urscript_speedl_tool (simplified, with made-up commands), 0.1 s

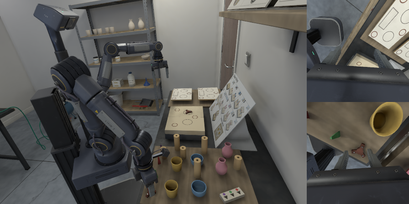R -90 595 447, 0 100 0, 43 0 -90, 50. L 9 408 1205, 3 99 -10, 96 0 27, 90. Base. Camera 644, -5 45 89, 99 12 0

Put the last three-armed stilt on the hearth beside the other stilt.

right: speedl(in_tool([-0.003, 0.002, 0.036, 0.00, 0.00, 0.00]), a=5)
right: rq_move(138)
left: speedl(in_tool([0.000, 0.000, 0.000, 0.00, 0.00, 0.00]), a=5)
left: rq_move(46)
set_base([0.000, 0.000, 0.00])
